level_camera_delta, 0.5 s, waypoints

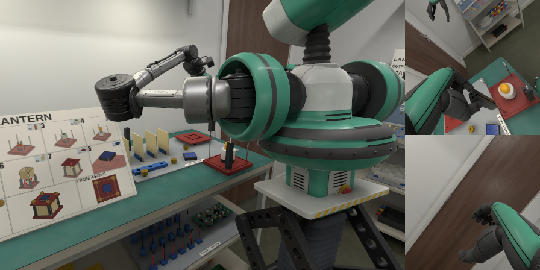R 420 85 1233, -26 77 59, -32 -64 70, 71, tips 15 4 125, 21 90 125, 4 90 125, -12 90 122, -27 91 109. L 44 165 902, 4 100 2, -77 5 -63, 6, tips 16 -32 124, 17 -60 126, 6 -45 62, -10 -43 56, -22 -42 51. Base. Camera 416, 1 30 95, 100 -4 0

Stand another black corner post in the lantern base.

R500500500t500501500i500500500m500500500r500499500l500502500 L500509500500500500494t504474490i504527488m500500500r500500500l500500500
